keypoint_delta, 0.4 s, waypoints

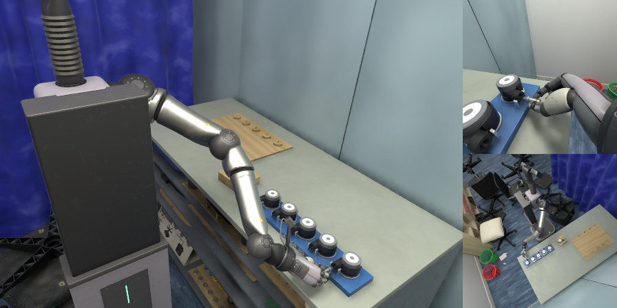R 277 717 621, 68 57 45, 55 0 -83, 1, tips 13 29 105, 13 48 106, 5 37 57, -9 35 50. Base. Camera 763, 2 51 86, 100 -4 0

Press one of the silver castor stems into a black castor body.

R505500501502499497497499505t501505499i501495498m500500500r500500500 B500500500
